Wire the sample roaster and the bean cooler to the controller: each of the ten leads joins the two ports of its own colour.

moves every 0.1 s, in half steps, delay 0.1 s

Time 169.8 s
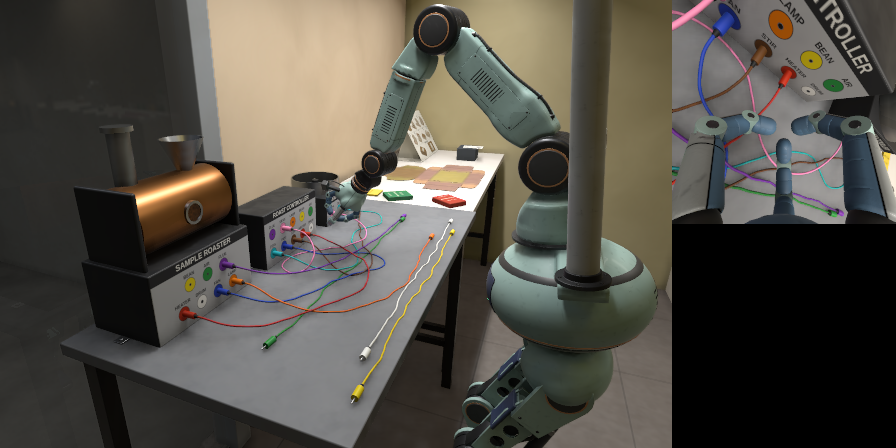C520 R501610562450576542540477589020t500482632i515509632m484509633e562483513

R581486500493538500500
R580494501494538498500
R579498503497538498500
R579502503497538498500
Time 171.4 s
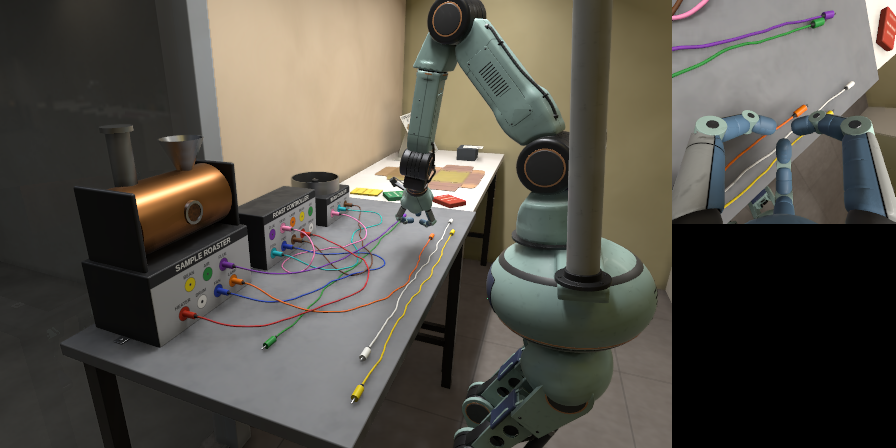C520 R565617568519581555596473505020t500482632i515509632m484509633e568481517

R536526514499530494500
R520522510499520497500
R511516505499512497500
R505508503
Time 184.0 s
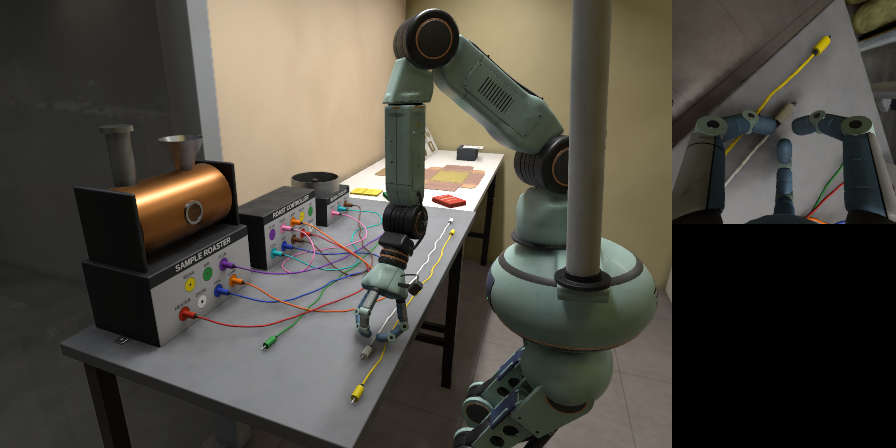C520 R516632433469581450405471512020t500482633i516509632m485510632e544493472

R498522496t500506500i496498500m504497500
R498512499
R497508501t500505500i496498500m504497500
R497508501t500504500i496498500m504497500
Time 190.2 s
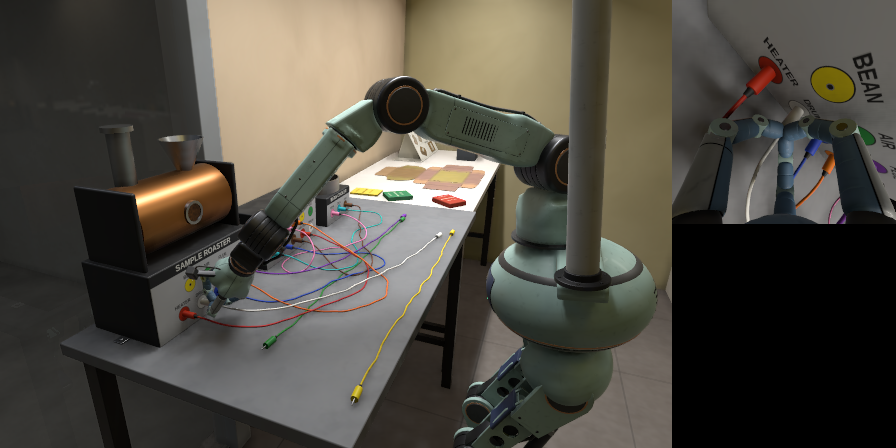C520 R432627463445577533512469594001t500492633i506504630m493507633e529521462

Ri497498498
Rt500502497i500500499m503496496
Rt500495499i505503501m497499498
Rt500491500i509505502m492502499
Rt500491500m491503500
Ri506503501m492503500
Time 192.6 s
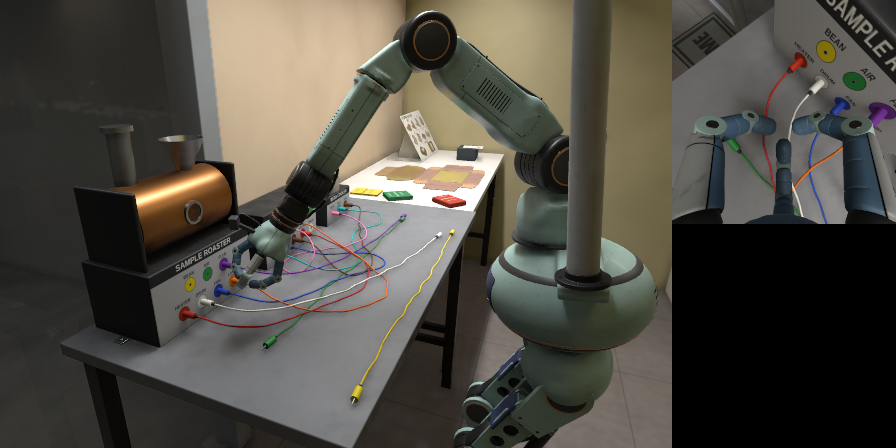C520 R453611455445582485508523597020t500482632i516509633m484509632e544492476

R545512496468502484500
R542516494469500482500
R541520495470500481500
R537522495472502477500
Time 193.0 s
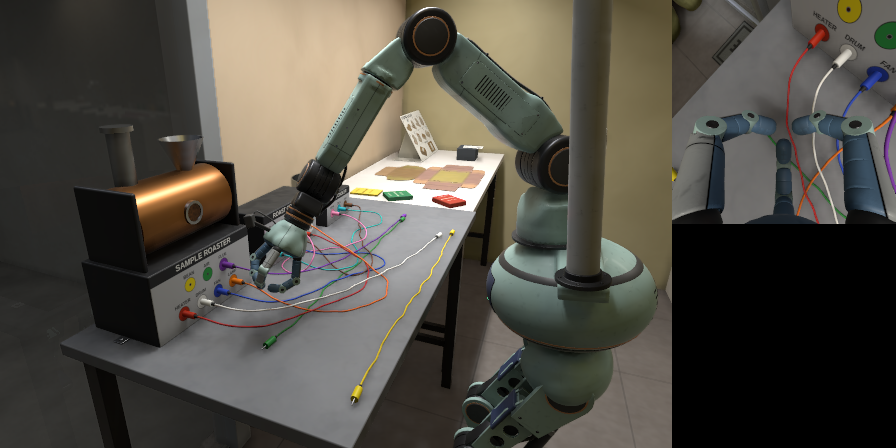C520 R463613453455582466513544589020t500482632i516509633m484509632e544492481

R530524493473502475500
R524526492477500473500
R520530491481498474500
R509526494485498479500
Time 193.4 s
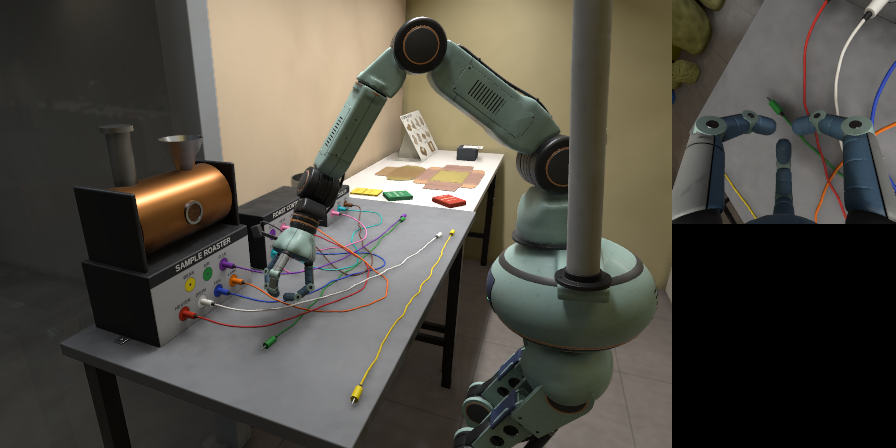C520 R470619451470582451523556579020t500482632i516509633m484509632e540497485

R502520494491498485500
R500512496494498491500
R501506498
R500502500498500499500
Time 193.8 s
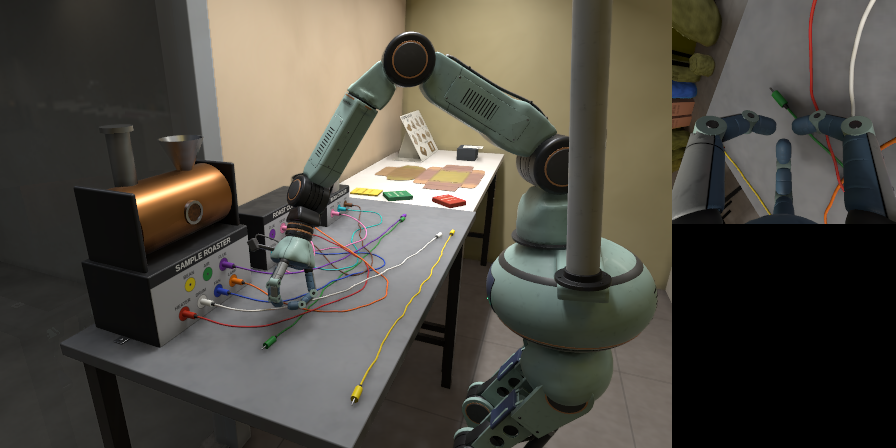C520 R471623450479581445528559576020t500482632i516509633m484509632e537502485

hold
hold
R491522477
R482546458500502500500
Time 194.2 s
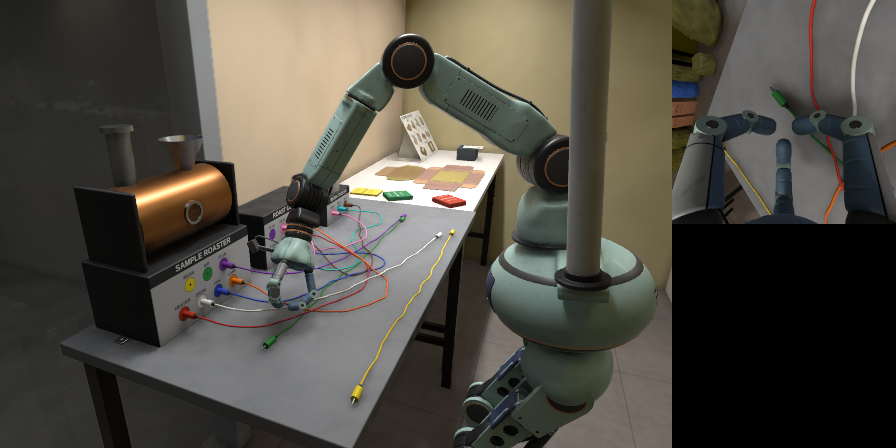C520 R471623449479581445528559575020t500482632i516509633m484509632e536503485

R482554458
R487546472
R494532487
R499522494t500505500i496497500m504498500
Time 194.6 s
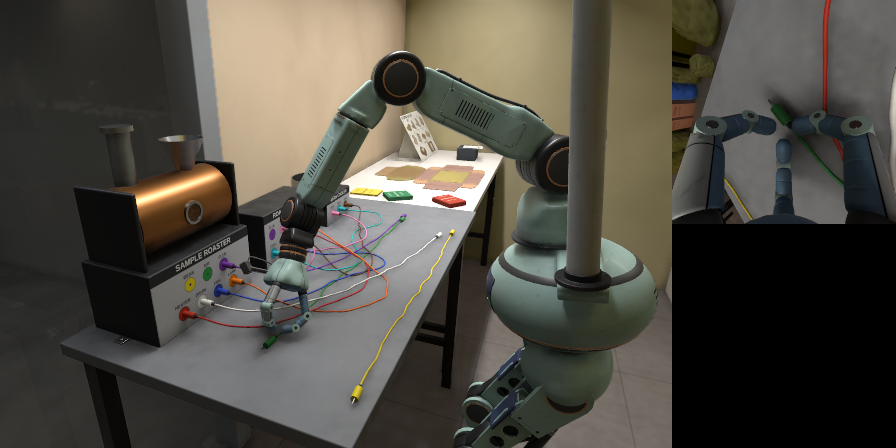C520 R468634442479581445529559575020t500482632i516509633m484509632e531512481

R498514499
R500508500t500505500i496498500m504498500
R500508500t500499500i495499500m504498500
Ri495498500m504498500
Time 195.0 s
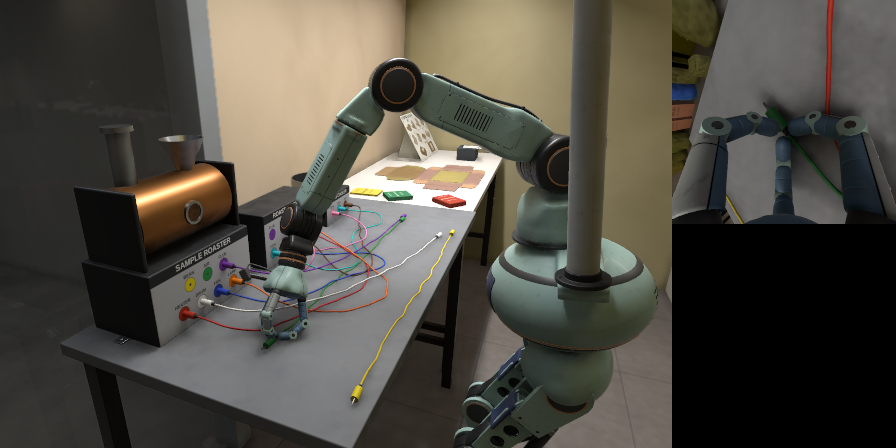C520 R468635441479581445529559575012t500486632i512506633m487507632e531513481

R500508500i495498500m504498500
Rt500499501i500501500m504499500
Rt500501500i497500498m502500499
Rt500504498i494498496m505499496
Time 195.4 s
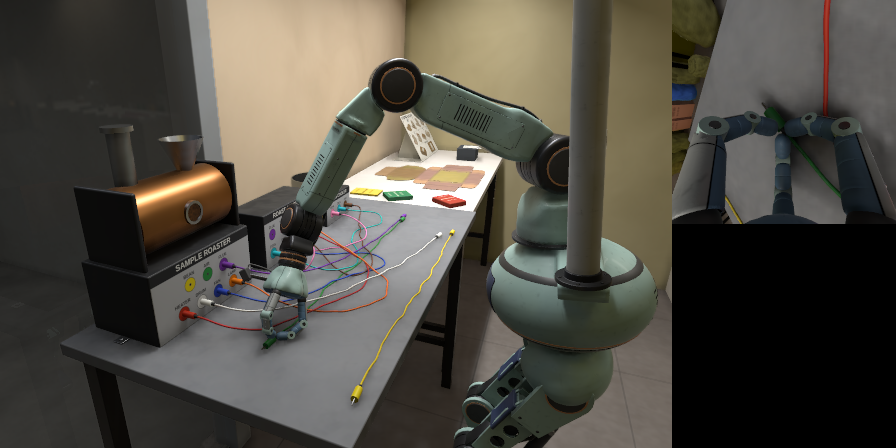C520 R468636441478581445529559575008t500484632i510504633m491504633e531513481

R499504497m504499497
R499488494501500503500
R498468489
R492448478501512506500t500502500i494498497m506498497
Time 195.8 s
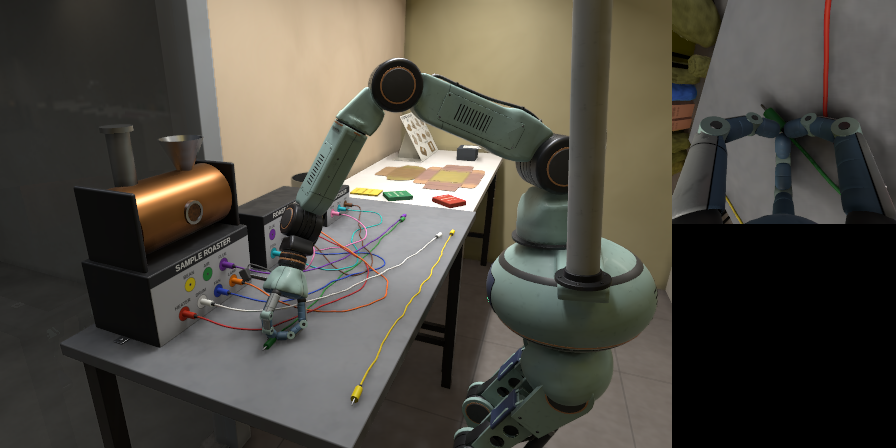C520 R467634441478581445528559575005t500487630i509504632m491504632e532510480

R487442468501526506500t500502500i493497496m507498496
R481440459501534506500t500503499i492497495m507497495
R477440459501536503500t500503499i491496494m508497494
R473438461501536503500i492497495m508498495
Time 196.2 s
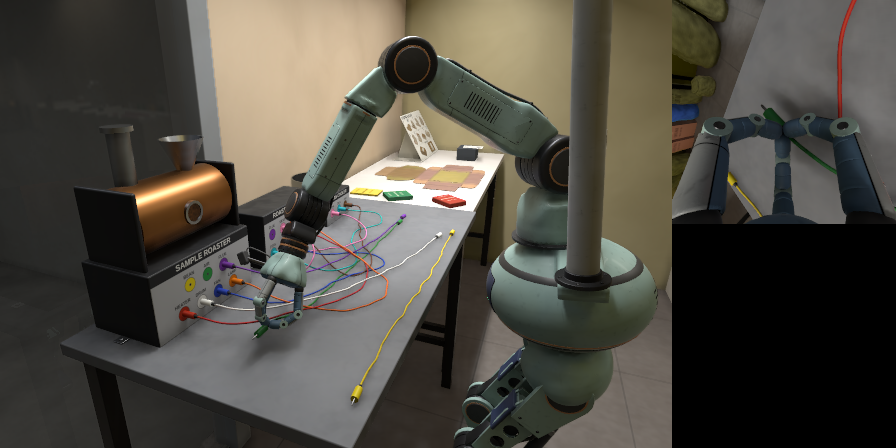C520 R464622434465580451540560569003t500490629i508503632m491503632e538500474

R472440470500536504500t500501501m508498496
R475446494501536503500
R479452515500536500500
R482462531500538500500t500501500m508498495
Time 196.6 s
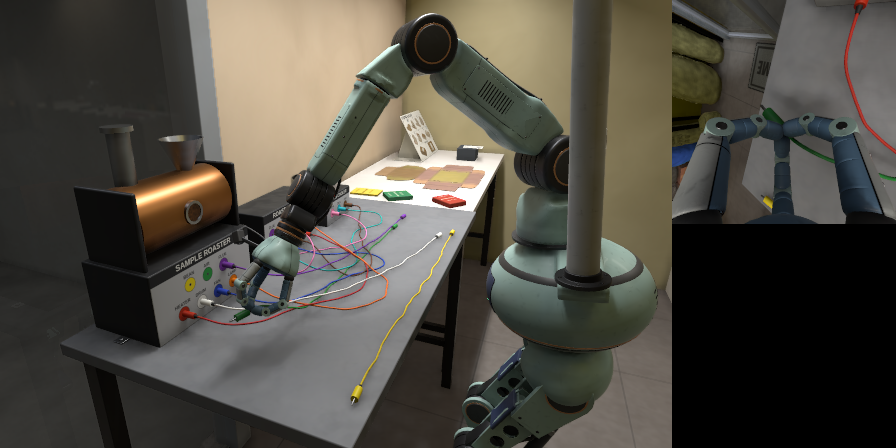C520 R458609430452579463556561556002t500491630i508502633m491503633e544492470

R487476542499536497500i491497495
R491486547499536497500
R490492548499536497500t500501500
R490498548499538497500m509498495
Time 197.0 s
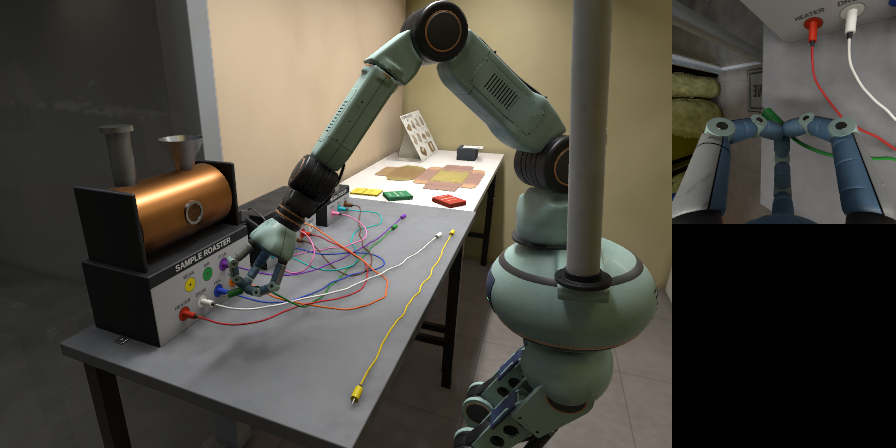C520 R455604440445580477570560538002t500491630i508502633m491502633e547489471

R490500548499538497500
R489504547499536497500t500502499i491497494m509497494
R487508546500536500500
R484512544500536500500
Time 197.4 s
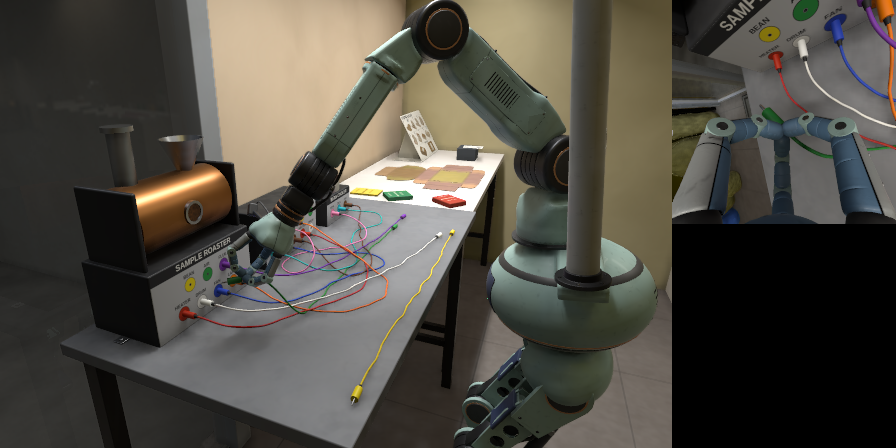C520 R453605451442581492579558517001t500491630i508502633m491502633e546490471

R480514542499538502500
R477520540499538502500
R473522538498536503500
R468524534498536503500
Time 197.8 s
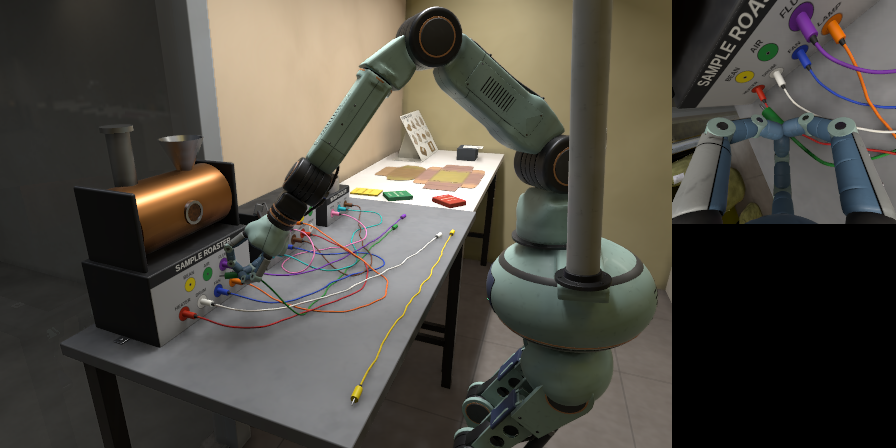C520 R448608460441580507580559494001t500491630i508502633m491502633e542495471

R466522528500534504500
R472518518500528504500
R482512510498522503500
R490506505499512502500
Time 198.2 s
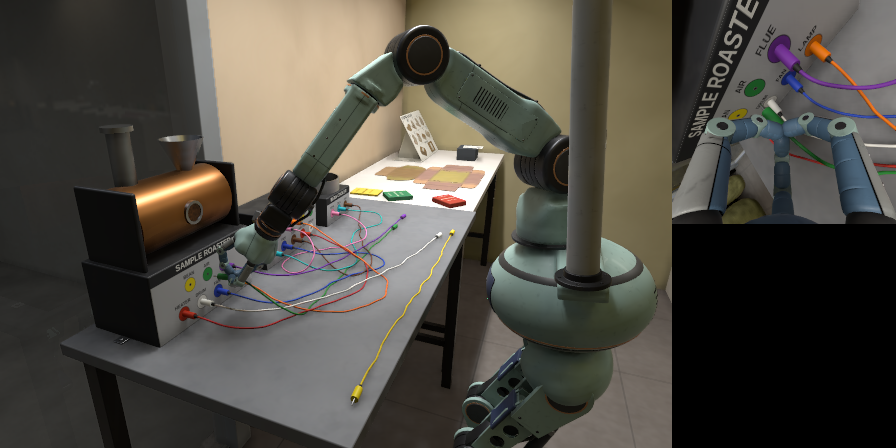C520 R442613466442579520575561475001t500491630i508502633m491502633e538501469

R493502503
R494500501
hold
hold
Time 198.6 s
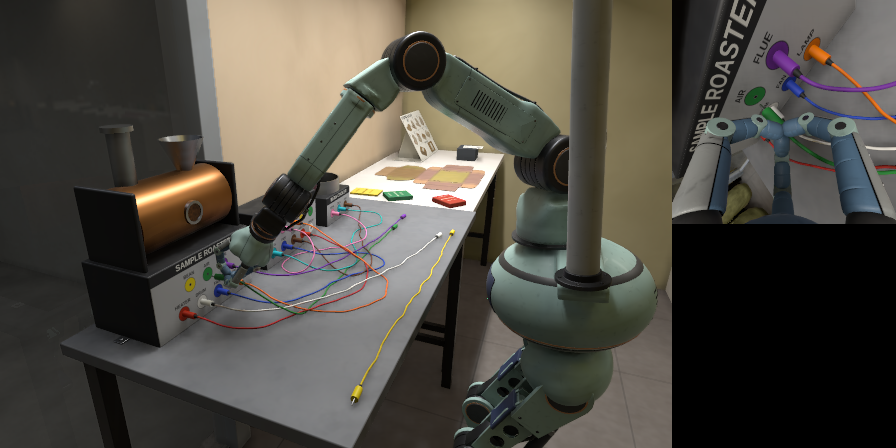C520 R440613466442579522574562472001t500491630i508502633m491502633e537502469

R500500500
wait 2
R493500503501506503500
R487500506502512504500
R486500507502510504500
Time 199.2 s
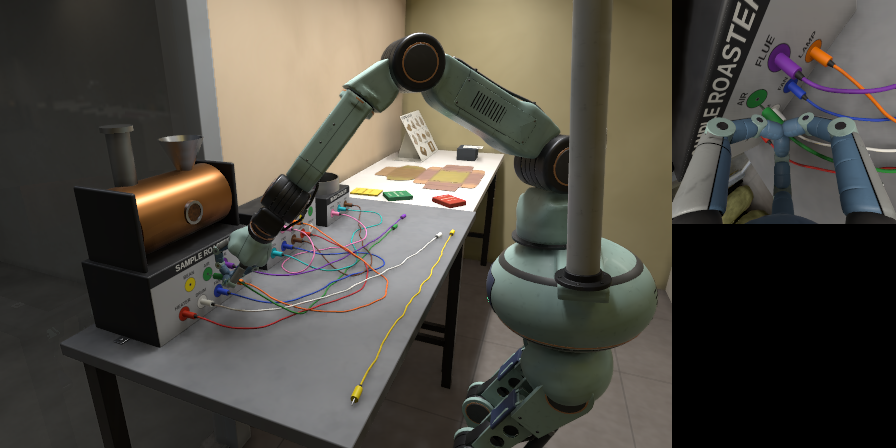C520 R439613467442578524572563470001t500491630i508502633m491502633e537503468

R486500507
R486500507
R482500510
R476500511t500502499i490497493m510497494
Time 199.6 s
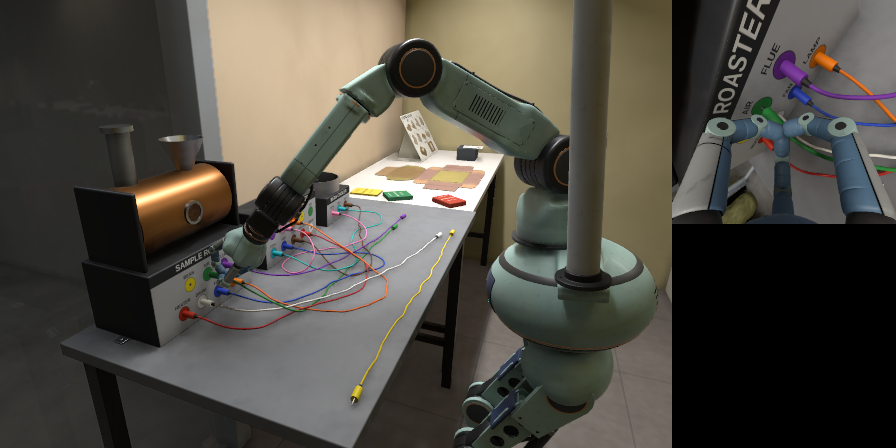C520 R436613469442577526570564469001t500491630i508502633m491503633e535506468

R474500512t500503499i489496493m511496493
R476498511t500503499i488494492m512495492
hold
R492502505m512493492
